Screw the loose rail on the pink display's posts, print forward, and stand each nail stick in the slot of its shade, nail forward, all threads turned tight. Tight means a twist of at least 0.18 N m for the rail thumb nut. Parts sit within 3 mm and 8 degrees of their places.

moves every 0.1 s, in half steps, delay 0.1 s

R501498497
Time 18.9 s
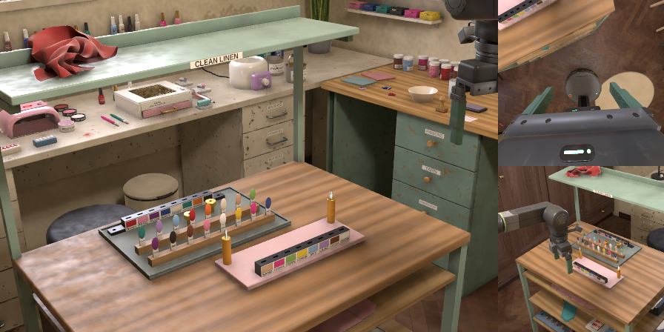C523 R597599500500600500594500535110e622516414

B503502500
B510505500
B520511500
R497502503 B530516500
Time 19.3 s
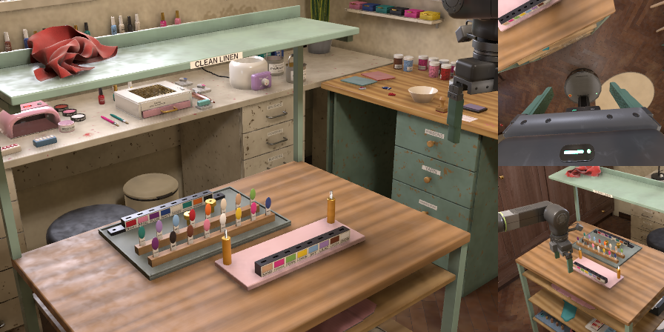C523 R596599501500600500594500535110e620516415

B539521500
B546525500
B552528500
B556530500
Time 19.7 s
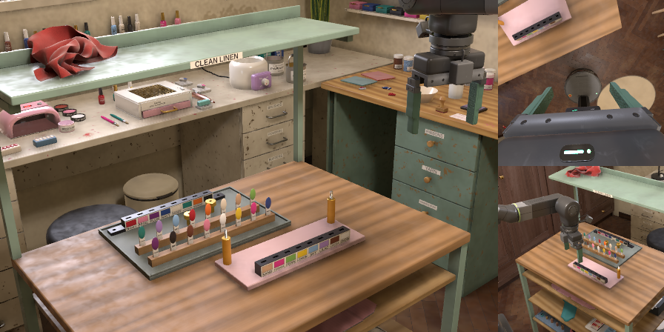C523 R580599515500600500594500535110e607516427

B557531499
B557531499
B556530500
B552528500
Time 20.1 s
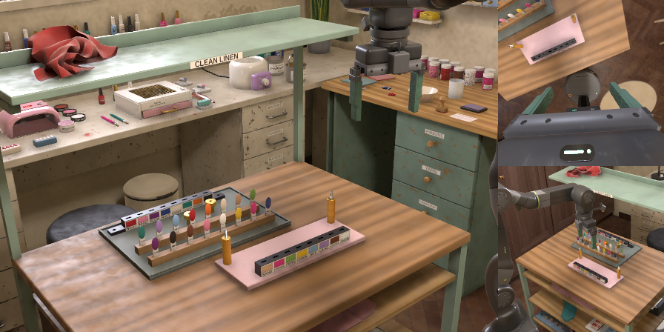C523 R559599534500600500594500534110e586516446

B547525500
B540521500
R503498497 B532517500
B523513500
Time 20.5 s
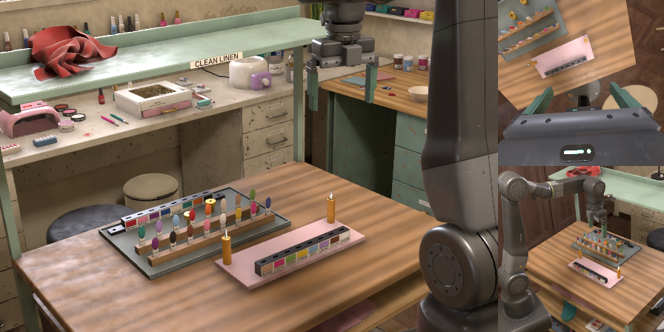C523 R542600549500600500594500534110e568516461

B513507500
hold
hold
hold
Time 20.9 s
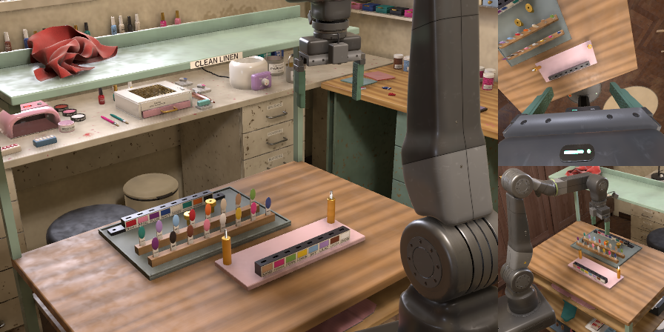C523 R538599552500600500594500534110e562516466

hold
hold
hold
hold
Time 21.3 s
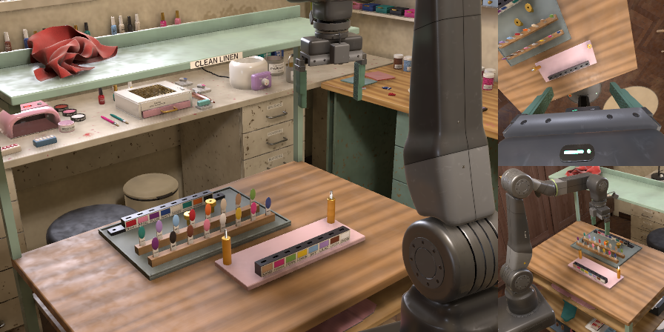C523 R538600552500600500594500534110e562516467

R501502497
R501512497e500512500
R500526500e500528500
R500540500e500540500
R501550497e499542503
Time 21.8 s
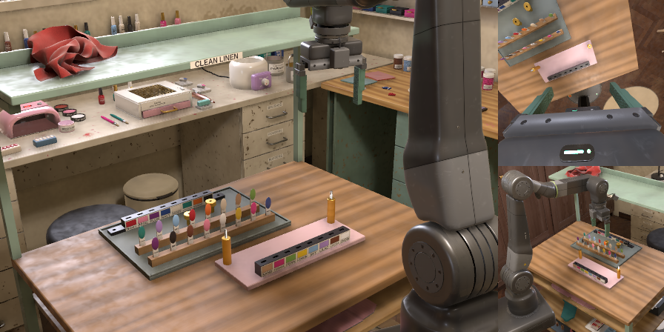C523 R538604553500600500594500534110e562521467

R501548497e499542503
R499540498e500542500
R499538498e500542500
R501538497e500540500
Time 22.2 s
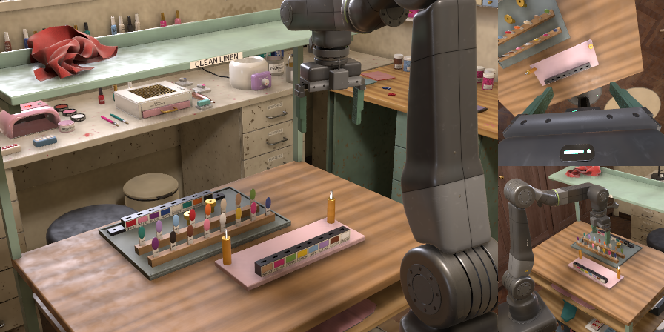C523 R538614552500600500594500534110e562531467

R502540499e500540500
R502540499e500540500
R501532497e501540497
R501518497e501532497
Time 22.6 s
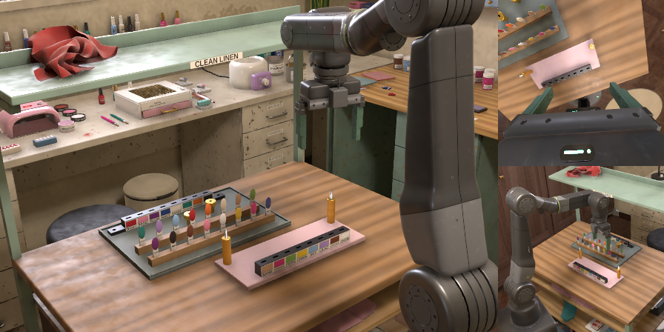C523 R538622553500600500594500534110e562537467

hold
hold
hold
hold
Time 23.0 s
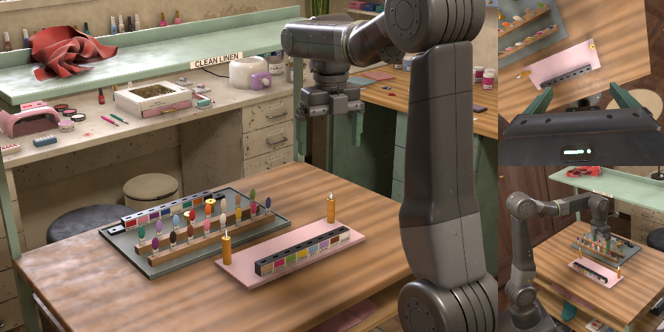C523 R538624552500600500594500534110e562541466

hold
R499508498
R497520499
R491530503500504500500
R478536510500510500460
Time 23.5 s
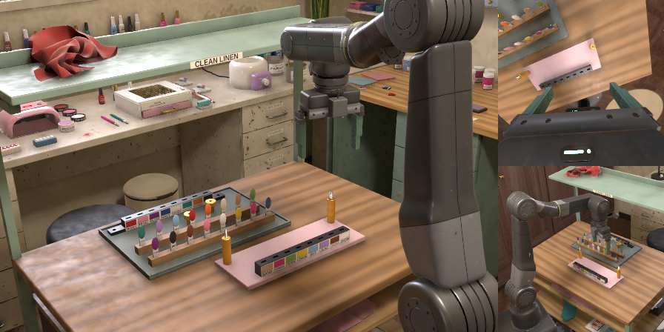C523 R538627552500600500594500534110e562541467

R457540517500518500460
R436544524500526500460
R420548531503532501500
R412548534503534501460
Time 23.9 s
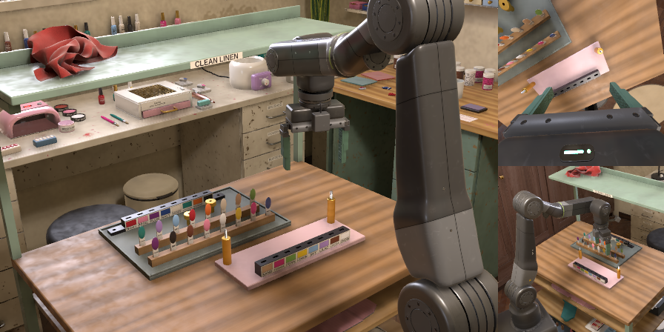C523 R529635556500600499598500522104e556544474

R410546534501536502460
R408546535501536502470
R408544535500536500500
R410538534500536500500
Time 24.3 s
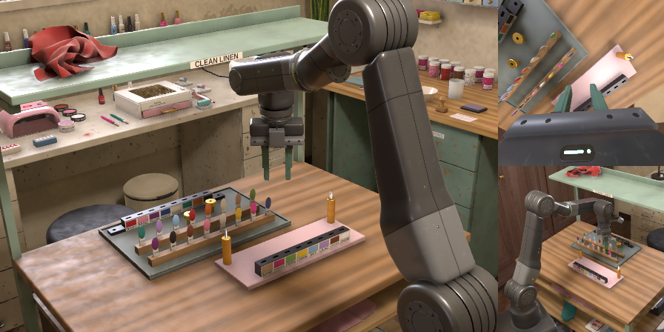C523 R509646564500600500600500495034e544551486

R410532534501536502500
R410528534501538502500
R410522534501538502500
R411516536503536501500
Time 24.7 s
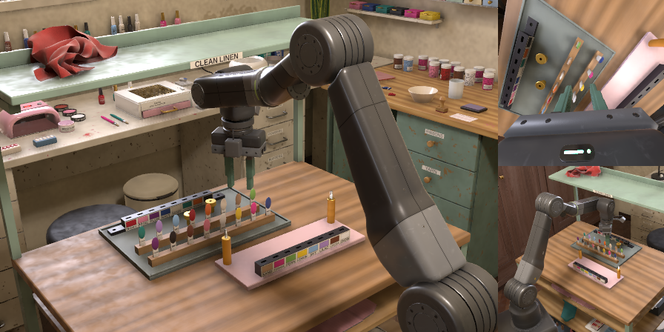C523 R489654572501600499594499467034e530561497

R413514536503536501500
R412514534501536502500
R410516534501536502500
R412520534500536500500
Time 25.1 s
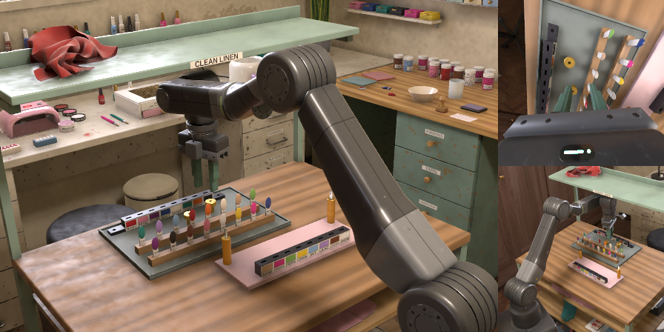C523 R469658580500600500582500442034e517575505

R420526533500534500500
R430530530501528502500
R449532519501520502500
R472530510501512502500
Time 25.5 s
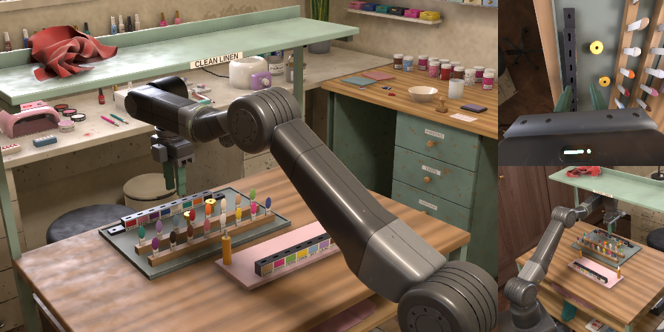C523 R451664588501600499565499424034e504596512

R489522506503506501500
R499512503
R502506499
R504502499
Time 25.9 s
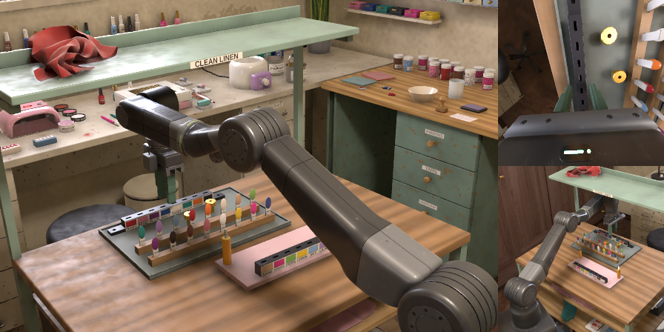C523 R447669589500600500560500420034e501603514

hold
hold
R502498499
hold
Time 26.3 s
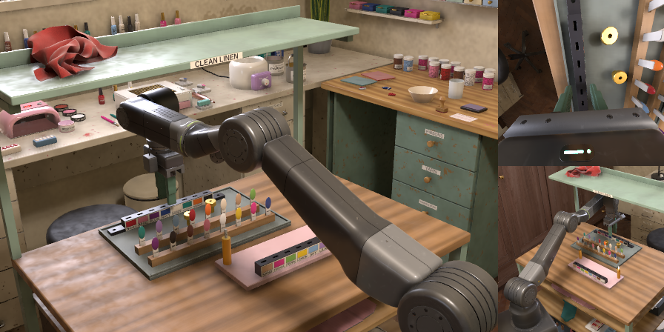C523 R447670589500600500560500420034e501603514

hold
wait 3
R505496496
hold
hold
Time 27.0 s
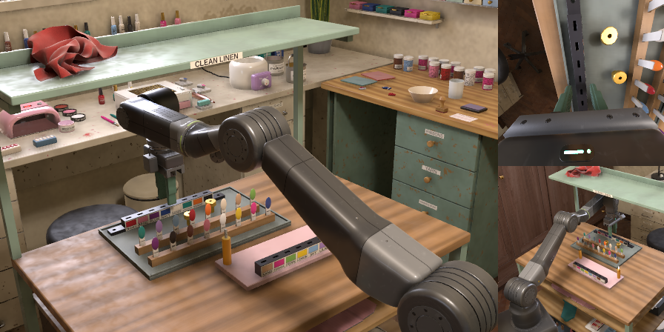C523 R447669589500600500560500420034e501603514

R504498499
hold
R504500499
R504510499
R504524501
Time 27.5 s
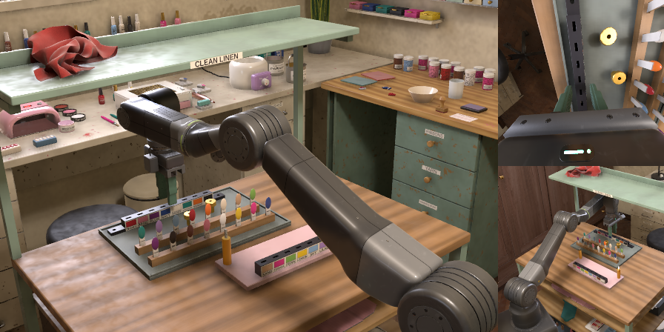C523 R447670589500600500560500420034e501602514

R503528501
R503524501
R502514499
hold
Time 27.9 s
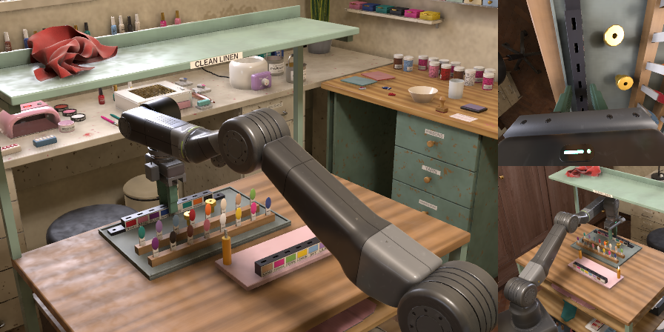C523 R447676590500600500560500420034e501604515

hold
R503496497498500501466
hold
hold
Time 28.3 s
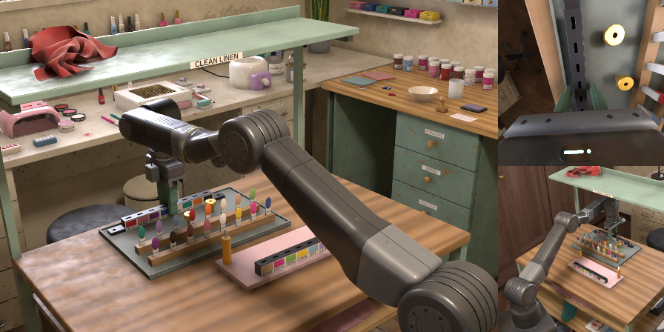C523 R447676589500600500560499420034e501604515

R502498499
hold
hold
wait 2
R506478498503500501500
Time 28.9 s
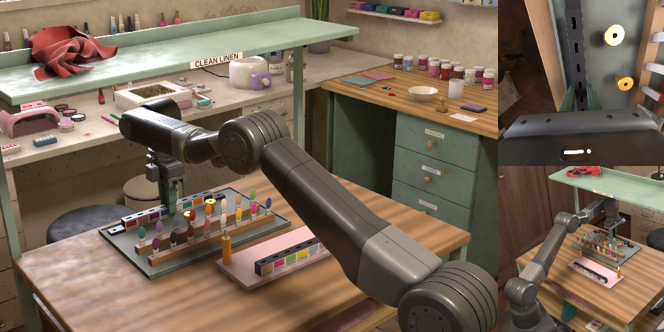C523 R447676589500600499560499420021e501605515

R511456494
R527438485
R546436474
R568440463
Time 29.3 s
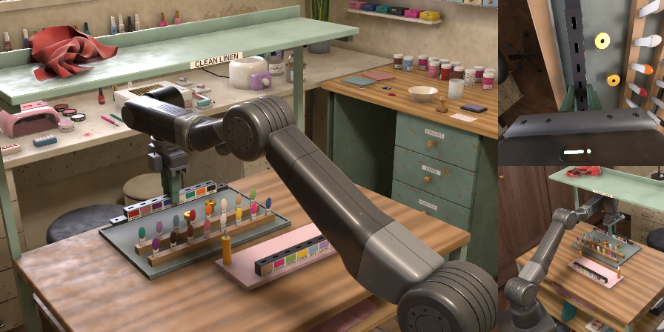C523 R451667587500600501560501420021e504597513

R583450453
R592458448
R594464447
R594474447
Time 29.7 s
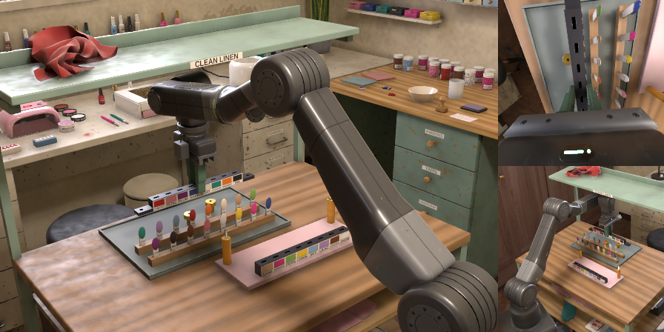C523 R469657577499600501560501420021e516575503

R592480448
R592484448500502500500
R594486447
R594488447
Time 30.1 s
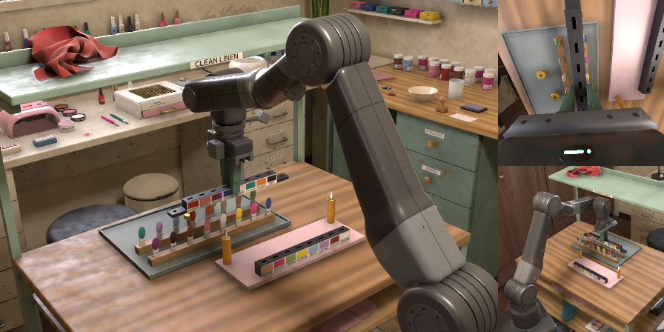C523 R489653566499600501559501420021e531559493

R592488448
R585490452
R573494459
R551498470
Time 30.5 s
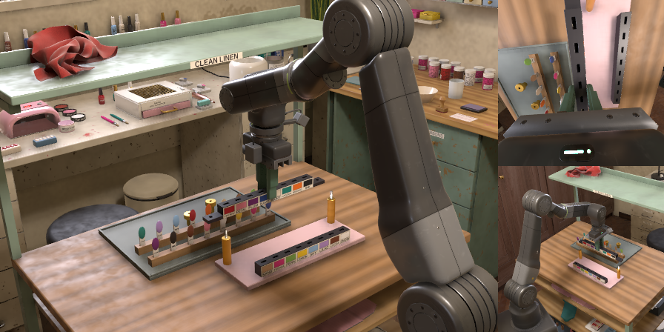C523 R508651555499600501559501420021e544549482

R532500481
R516506490
R505510496
hold
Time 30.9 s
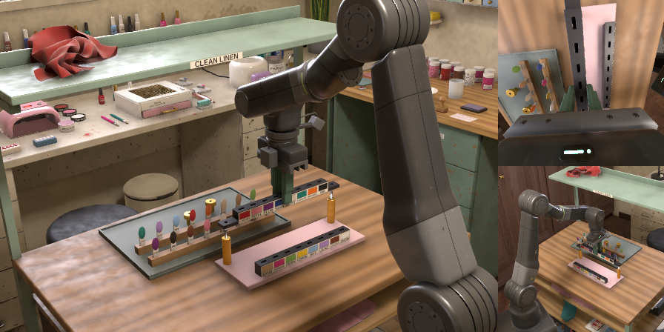C523 R514653552499600501559501420021e548547479

R500502500
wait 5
R501498497
hold
R499498498
hold
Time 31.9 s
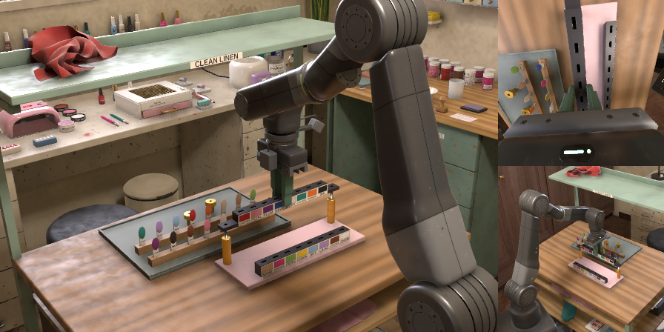C523 R514654552499600501559501420021e547547479

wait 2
R502500499
R502502499497502499500
R501504497
R501508497500500500500
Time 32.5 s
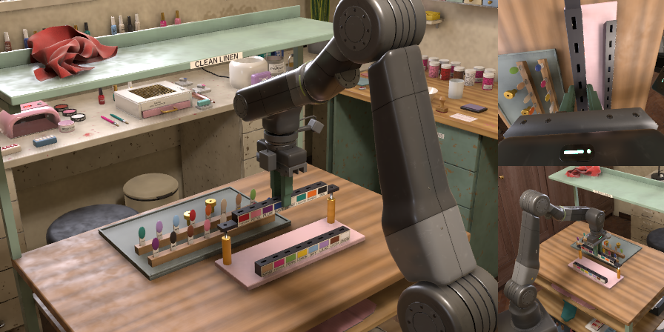C523 R514654552500600499559500419021e547547480

R501510497
R502508499
R502508499
R501508497
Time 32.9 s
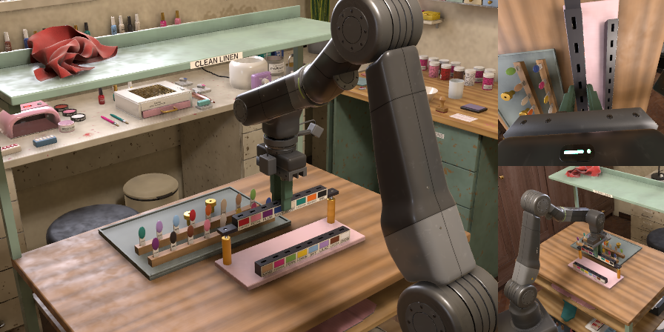C523 R514657552500600500559500419021e546548481

R501510497
R501510497
R502506499
R502502499500500500515
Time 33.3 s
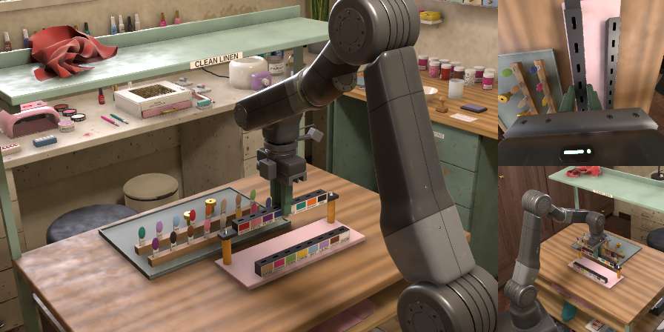C523 R514659552500600500559500419021e545549482

R501500497
hold
hold
hold
